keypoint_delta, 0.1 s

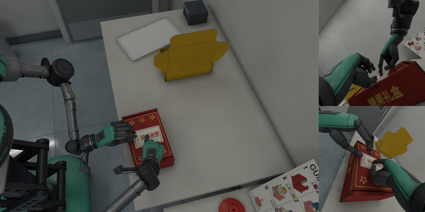R -40 997 418, 1 97 23, 7 -23 97, 0, tips 32 78 95, 29 114 119, 5 40 64, -9 38 59, -22 37 55. L -109 956 471, 86 45 23, -43 89 -12, 16, tips 15 -31 124, 21 -62 125, 4 -62 125, -12 -62 122, -27 -64 109. Base. Camera 1842, 0 84 54, 100 0 0

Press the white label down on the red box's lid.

R501516502498501484498504485t500500500i497467508m500500500r500500500l501500500 L500501500502497501498505499t500500500i500500500m500500500r500500500l500501500 B500500500
